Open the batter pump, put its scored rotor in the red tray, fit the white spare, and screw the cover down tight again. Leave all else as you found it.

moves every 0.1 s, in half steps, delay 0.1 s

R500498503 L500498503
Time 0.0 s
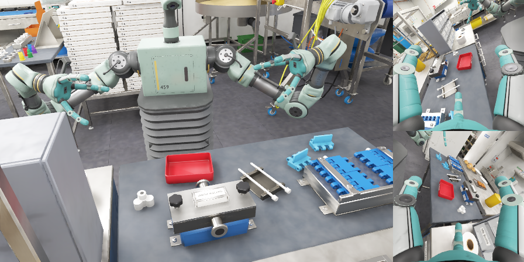C531 R416588448595521478480489403142t500418647i571541647m429541647e343630501 L558583466410522463461495592142t500582647i571459647m429459647e601634514

R500494503 L500494503
R500486503e502488499 L500486503e500488500
R498472501e502472499 L500472503e499474498
R498456501e502458499 L500456503e500458500
R500444503e500448497 L500444503e500448497
R500434503e499440493 L498434501e503438495
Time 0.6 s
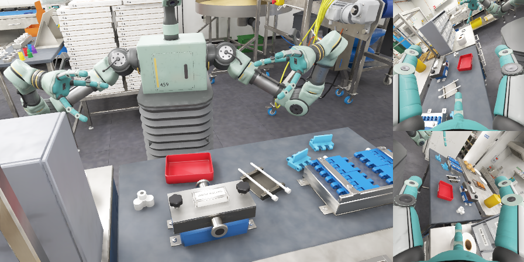C531 R416582448595521478480489403142t500418647i571541647m429541647e343623501 L558578466410522463461495592142t500582647i571459647m429459647e601627514

R500438503e499442496 L498438501e502442496
R500446503e500448497 L500444503e502448499
R500450503e502454499 L500450503e500452500
R500450503e502452499 L500450503e500452500
R500448503e502450499 L500450503e500452500
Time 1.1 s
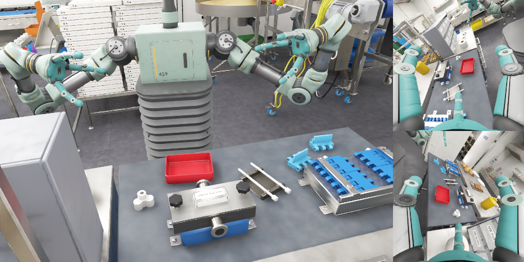C531 R416569448595521478480489403142t500418647i571541647m429541647e342611500 L558565466410522463461495592142t500582647i571459647m429459647e602615513

R500450503e502452499 L500450503e499452498
R500450503e502452499 L500450503e499452498
R500450503e502452499 L500448503e499450498
R498450501e502450499 L500448503e500450500
R498450501e502450499 L500448503e500450500
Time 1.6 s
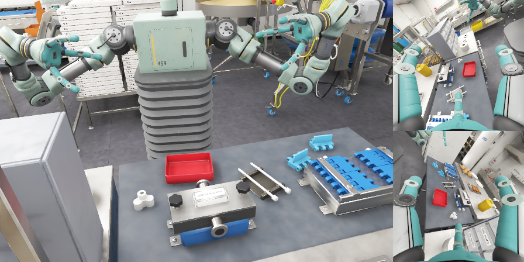C531 R416558448595521478480489403142t500418647i571541647m429541647e343600501 L558554466410522463461495592142t500582647i571459647m429459647e602603513

R500448503e502450499 L500450503e500452500
R500454503e501454502 L498454501e498454501
R500464503e502462506 L498464501e495464504
R500478503 L500478503
R500490503
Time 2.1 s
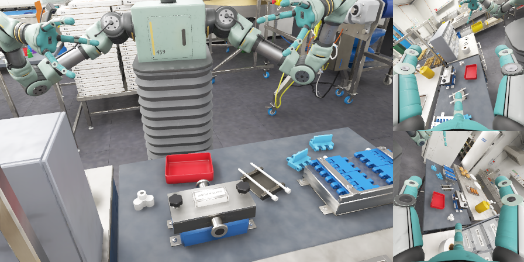C531 R416549448595521478480489403142t500418647i571541647m429541647e343590502 L558544466410522463461495592142t500582647i571459647m429459647e601594514

hold
hold
L498496501
hold
Rt500501500i499499500m501499500 Lt500498500i498501500m502501500
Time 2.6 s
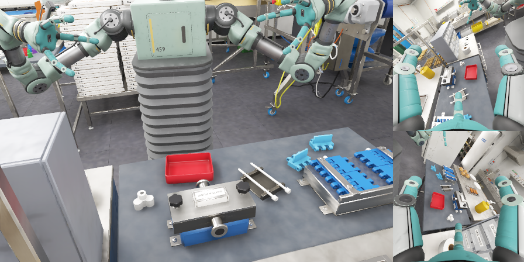C531 R416548447595521478480489403142t500418647i571541647m429541647e343590501 L558544466410522463461495592142t500582647i571459647m429459647e601594514

R504502499508504504500t500510500i492495500m508495500 L488508495506496495500t500490500i491505500m509505500
R511512494520512509500t500512500i490494500m510494500 L472522482517488489500t500488500i490506500m510506500
R521528485538522515500t500511500i491495500m509495500 L450544461532474479500t500489500i490506500m510506500
R531540477552534519500t500507499i491495499m509495499 L432562445545462473500t500493500i491505500m509505500e504476483
R535548474562544522500t500506500i491495500m509495500 L421574438548452471500t500494500i490506500m510506500e500470469
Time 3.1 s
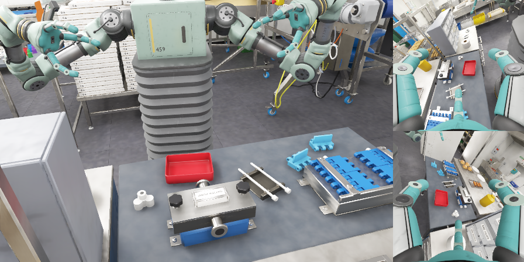C531 R419553445590533472469506405119t500432647i558534647m442534647e340585501 L550551459419539457448485584118t500568647i558467647m442467647e602592513

R538550471562552522500t500505500i491495500m509495500 L420576437544448472500t500495500i490506500m510506500e495466453
R538554471559558519500t500506500i490494500m510494500 L423572441537446475500t500494500i490505500m510505500e488468445
R541554471554562515500t500507500i490494500m510494500e526474440 L429564445531448477500t500493500i490506500m510506500e484466433
R541552471549568512500t500508500i490494500m510494500e537480431 L435558450523450481500t500492500i490506500m510506500e474468428
R542552473544572510500t500508500i490494500m510494500e547484422 L439556451519452482500t500492500i490506500m510506500e469472424
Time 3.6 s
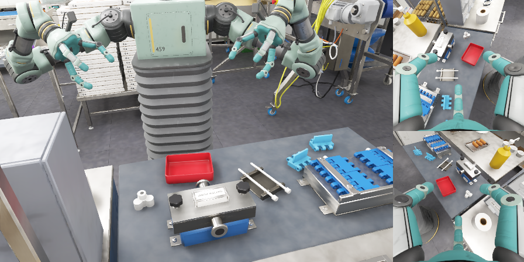C531 R428567437568561458430536439090t500442647i544525647m456525647e343577490 L534569445449567446417478550088t500557647i543475647m457475647e599585501

R541550471539576507500t500508500i490494500m510494500e553484420 L443552456514452486500t500491500i490506500m510506500
R541550471532578505500t500508500i489494500m511494500e564484417 L443548459510454487500t500491500i489506500m511506500e462462428
R541552471525580502500t500508500i489494500m511494500 L450544464507460489500t500491500i490506500m510506500e468458439
R541552471520580499500t500511500i495497500m505497500e572472420 L457536470504466489500t500488500i495503500m505503500e471456446
R535544476513570497500t500512500i495497500m505497500e559464436 L468530477502472493500t500488500i496502500m504502500e473460458
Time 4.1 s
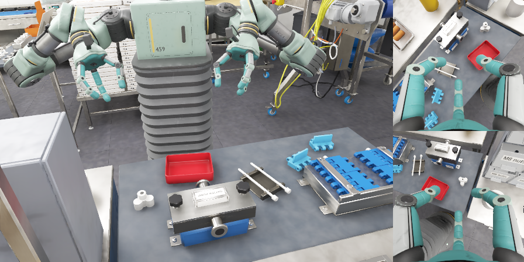C531 R436580429535575444409542500059t500456647i529517647m471517647e357572472 L523581435477576439403484518057t500543647i529483647m471483647e592576486

R526532484506552498500t500512500e543460454 L472526482501474494500t500488500e481450464
R517522489502538499500t500505499i491495498m509495498e530462467 L473524483501478494500t500494498i490506497m510506497e486438470
R514520491502532499500t500501500i499500500m501500500e522454474 L475520485501480494500t500499500i499500500m501500500e486428470
R512516493502526499500t500506499i495497498m505497498e519450479 L479516487499482496500t500498500i501499500m499499500e486434473
R511512494500522497500t500504500i503502500m497502500e514452483 L483514488500486497500m496498501e482446478
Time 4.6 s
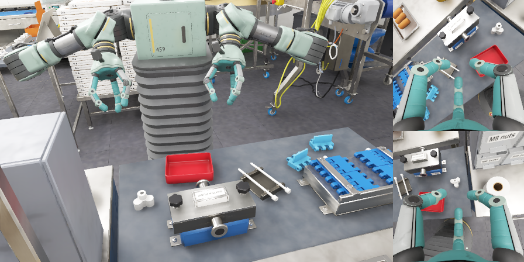C531 R440587426516577438415543531044t500466646i524514646m476514646e364562464 L517586431492577436401489500044t500533647i525485646m475485646e588562478

R507506496e510468490 L489510493499492498500t500498500e488466489
R504502499500506500500
R500500503500502500500i502501501m498501501
L501496504500500500500
R500496503 L500496503
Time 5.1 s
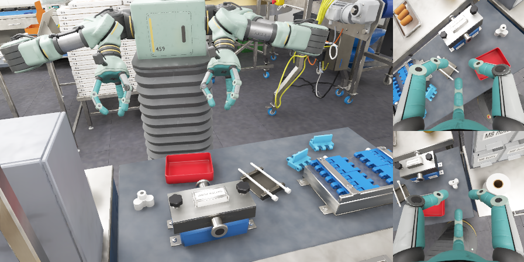C531 R441588425513576437418544536046t500469646i527516647m473516647e365557463 L516588430495576436401490496045t500531647i526484646m473485647e587557477

hold
hold
R500496503 L500496503
R501494504 L498494504
hold
hold
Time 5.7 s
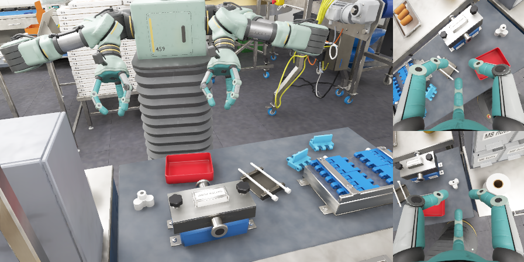C531 R441587425513576437418544536046t500469646i527516647m473516647e365557463 L516588430495577436401490496045t500531647i526484646m473485647e587557476

hold
hold
B504499503
B513498509
B524497516
B534496523
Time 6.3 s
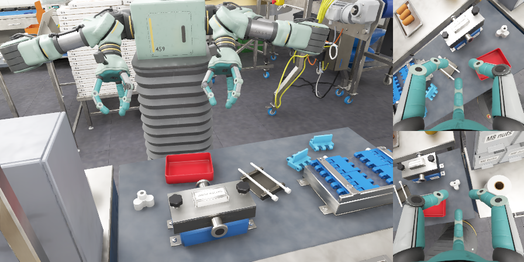C531 R444587421515576437417544534046t500469646i527516647m473516647e367557455 L518587427496576435401490494045t500531647i526484646m473485647e588557474

B542495528
B546494530
B546494530
B542495528
B535496525
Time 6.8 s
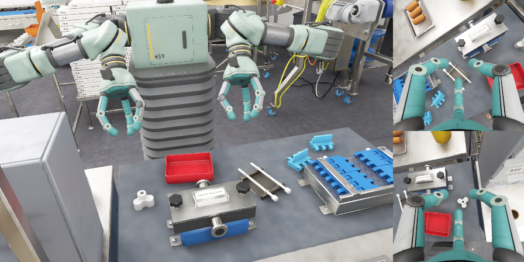C531 R457588393521577439414544525046t500469646i527516647m473516647e377557422 L530588407503577436402490484045t500531647i526484646m473485647e595557464

L502494512 B526496518
B515498511
hold
hold
hold
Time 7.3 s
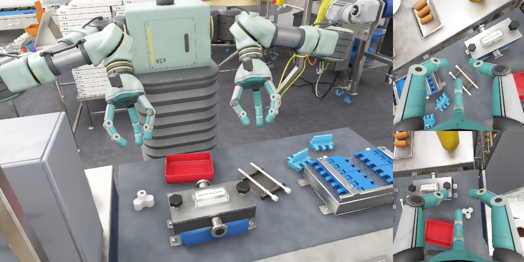C531 R462587387523576440413544522046t500469646i527516647m473516647e381557411 L535587404505577436403490480045t500531647i526484646m473485647e597557462

hold
hold
hold
R500498500
hold
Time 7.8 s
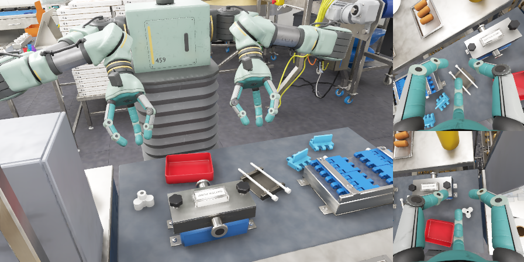C531 R462588386523577440413544522046t500469646i527516647m473516647e381557412 L535588403505577436403490480045t500531647i526484646m473485647e597557461

hold
R503502500508516491500t500502500i497498499m503498499e506498498 L497502500505508493500t500498499i498502499m503501499e499490496
R511508494519534479500t500509497i488493495m512493495e513492494 L495508491510516487500t500492498i490506497m510506497e498480491
R518516488530558465500t500504499i495497498m506497498e521480491 L492514481518528480500t500497499i496503499m504502499e489474483
R523520484538576455500t500510497i487493495m513493495e528484487 L490518475521536475500t500491497i489506496m511507496
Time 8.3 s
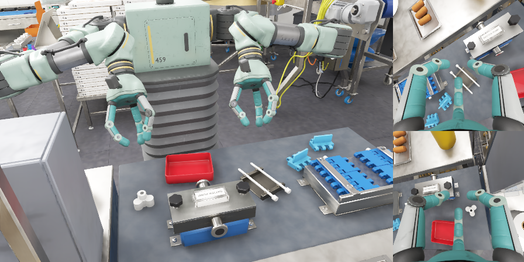C531 R464589386522580444424550541031t500475645i520511644m481511644e383555411 L534589402505580440401497488033t500526645i521488645m480488645e597554460

R526522481545592450500t500496502i506503503m494503503e534494485 L486522470526548471500t500503502i505497502m495497502
R528522480546600449500e541506484 L485526469529556469500t500504502
R528522480544604453500e541514484 L485528466533562468500i507496503
R528522480543606457500e547514485 L484528464533564471500m497498501
R529524482541608461500i501501500e550514485 L482528463532566473500
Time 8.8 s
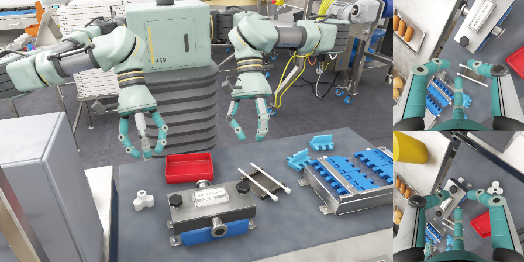C531 R470595381516590459497542591041t500471647i525514647m475514647e392555407 L531596395503591458407519532041t500529647i525486647m475486647e590549453

R528524480539612465500e551516487 L482528463532568476500
R526526481537614470500e557520487 L484530464532570479500
R528524480535616474500e555514488 L484528464532572482500
R529526482536616478500e556514490 L484530464531572487500
R529524482534616482500e558512491 L484532464531572490500
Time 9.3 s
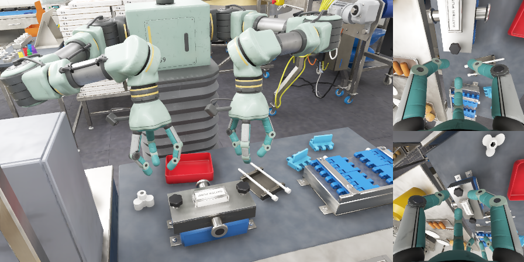C531 R476602376509597477578508562042t500471647i525514646m475514647e403558404 L527604386502598481442516580041t500529647i525486647m475486647e579545444

R528524480531618487500e563508492 L485536466529570494500
R528528480529618492500e565510494 L486544470526564497500
R526532481526616497500 L489546478517546499500
R526540484523608499500 L493546488510530500500
R520548489517584502500 L496536495
